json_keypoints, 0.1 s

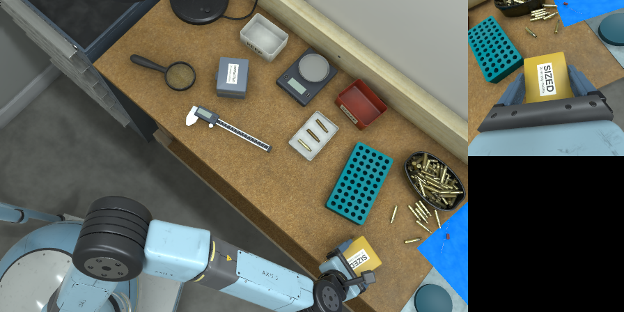R 822 363 61, 50 55 -67, 74 -67 0, 83. Camera 513 283 1110, -6 24 -97, 96 27 1
{"arm": {"points": [762.7, 297.6, 142.3, 784.1, 397.9, 61.5, 860.3, 328.6, 61.3]}}

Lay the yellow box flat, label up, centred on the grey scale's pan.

{"arm": {"points": [759.9, 301.9, 166.6, 783.6, 400.3, 85.9, 855.6, 334.8, 85.8]}}
